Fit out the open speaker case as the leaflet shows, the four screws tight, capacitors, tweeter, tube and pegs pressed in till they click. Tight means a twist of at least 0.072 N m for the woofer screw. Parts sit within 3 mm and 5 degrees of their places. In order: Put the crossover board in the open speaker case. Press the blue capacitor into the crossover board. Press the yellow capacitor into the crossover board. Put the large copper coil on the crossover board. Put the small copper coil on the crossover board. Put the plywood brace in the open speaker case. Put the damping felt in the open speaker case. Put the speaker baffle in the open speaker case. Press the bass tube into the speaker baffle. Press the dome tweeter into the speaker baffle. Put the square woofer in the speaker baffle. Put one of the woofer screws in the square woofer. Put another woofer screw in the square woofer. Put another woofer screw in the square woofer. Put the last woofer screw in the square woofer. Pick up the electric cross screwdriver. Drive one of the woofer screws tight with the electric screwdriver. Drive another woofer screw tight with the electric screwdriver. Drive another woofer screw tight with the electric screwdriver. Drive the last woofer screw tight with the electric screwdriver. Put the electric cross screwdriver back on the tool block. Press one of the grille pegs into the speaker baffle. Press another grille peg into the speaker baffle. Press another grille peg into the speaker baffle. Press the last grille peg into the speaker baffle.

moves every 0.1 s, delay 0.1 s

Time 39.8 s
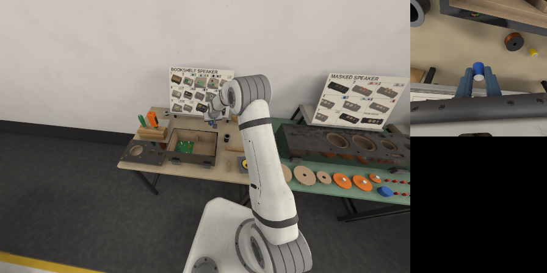C551 R508670415492594535403500478019e529552328 E521551

R464482492500479500500
R459488490500479500500
R455491487500480500500
R453493483500480500500
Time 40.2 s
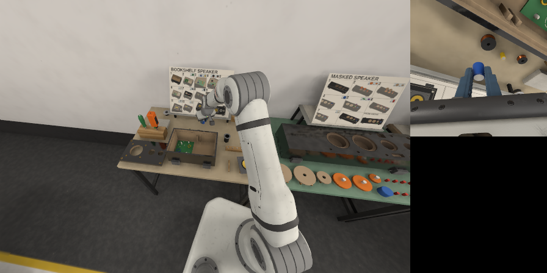C551 R492664411483594531413500451019e524550324 E520551

R455494479500480500500
R458494474500480500500
R461494469500480500500
R464494464500480500500
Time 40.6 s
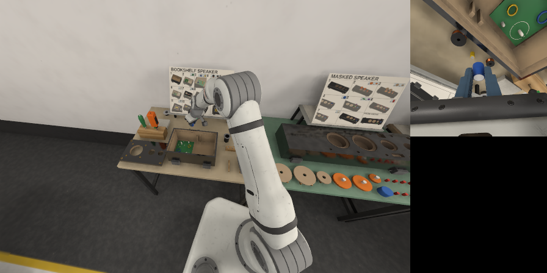C551 R475662401475594525430501429019e518547320 E520551

R468495461499480500500
R473497461499480500500
R477501464499480500500
R481508468500480500500
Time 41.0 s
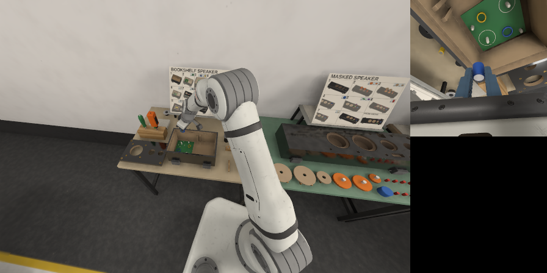C551 R464661386470594517452500412019e514543314 E521551

R483515472500480501500
R486523477500480501500
R489530481500480500500
R493537486500480500500
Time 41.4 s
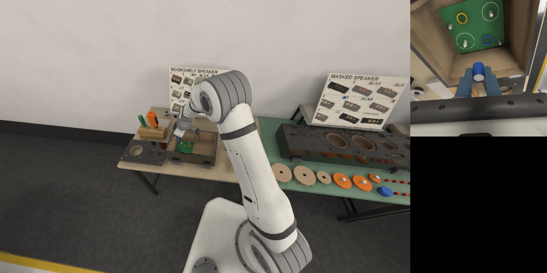C551 R457671376465594507482500402019e510547316 E521551

R495541490500481500500
R497537494500486500500
R499529498500492500500
R500515499
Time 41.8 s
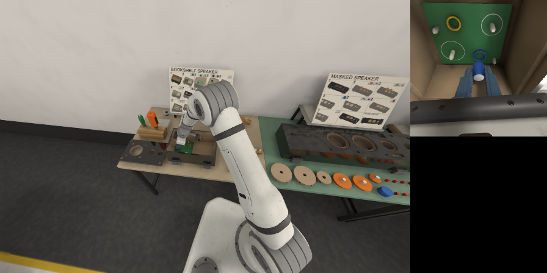C551 R456684373465594501498500400019e506556322 E521551

R500506500500499500500
R500500500
hold
hold
R500504498
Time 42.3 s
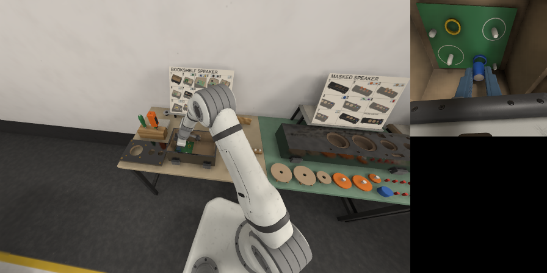C551 R456685373465594500499500400019e506557322 E521551

R500509497
R500512497
R500511499
R500511500
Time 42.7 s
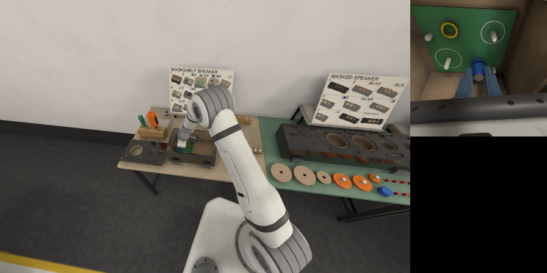C551 R456688373465594500499500400019e505559324 E521551

R500511500
hold
hold
R500504500
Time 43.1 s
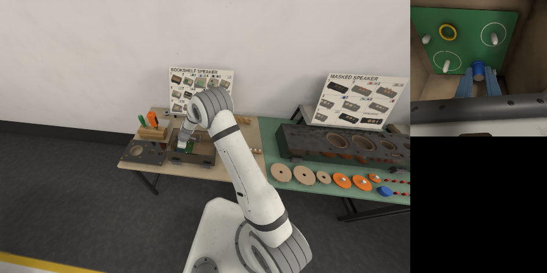C551 R456690373464593500499500400019e505560325 E520551

R500499500
R500498499
hold
hold
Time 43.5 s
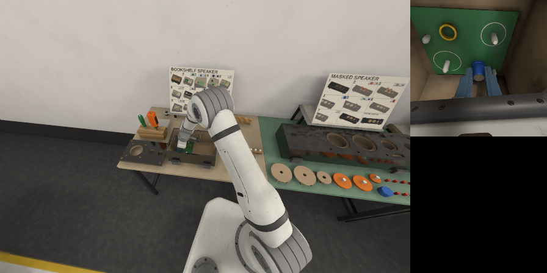C551 R456689372465594500499500400019e505559323 E521551

hold
R501500500
R501502500500500500512
hold
hold
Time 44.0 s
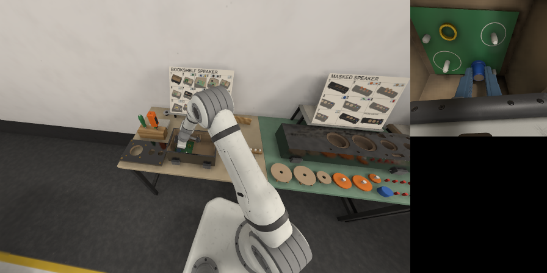C551 R456689373464593500499500400019e505560324 E521551

hold
hold
hold
hold
